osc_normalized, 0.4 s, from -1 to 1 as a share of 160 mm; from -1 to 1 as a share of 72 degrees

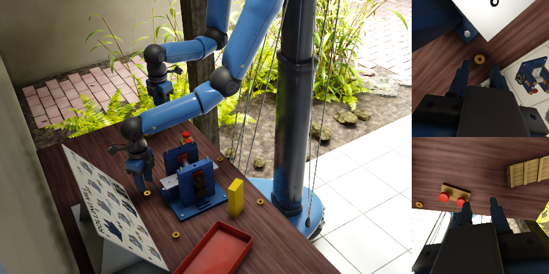R 418 -21 965, 0 0 -100, 50 -87 0, 35. L 556 239 861, 0 0 -100, 66 75 0, 39. Base. Camera 605 1270 1778, -21 -78 -60, -95 30 -7

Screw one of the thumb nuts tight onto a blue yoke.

[0.000, 0.000, 0.000, 0.000, 0.000, 0.000, 0.26, 0.001, -0.005, -0.009, 0.000, 0.000, 0.000, 0.17, 0.000, 0.000, 0.000]
